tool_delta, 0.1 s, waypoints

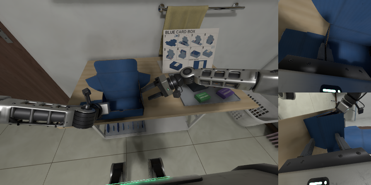R 41 375 315, -85 52 -9, -52 -85 -5, 68. L -198 436 295, -8 69 72, 99 0 11, 2. Base. Head -6 49. Camera 473, 0 75 66, 100 0 0

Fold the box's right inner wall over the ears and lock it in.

R500506525504500500493 L499500502500502500498 B500500500 E502499
